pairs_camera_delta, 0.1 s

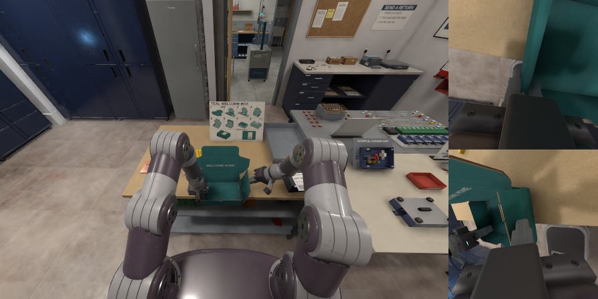R 141 167 795, -54 39 74, 82 41 39, 0. L -130 264 820, 0 69 72, 100 1 -1, 13. Base. Camera 1647, 0 -72 -69

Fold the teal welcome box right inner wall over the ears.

R: position x=-32 y=-5 z=+3 rotation rx=+1.2 ry=+0.2 rz=+0.8 grip=+1 | L: position x=+0 y=+0 z=+0 rotation rx=+0.3 ry=+0.4 rz=+0.3 grip=-13 | base forward=+0 left=+0 turn_left=+0.0
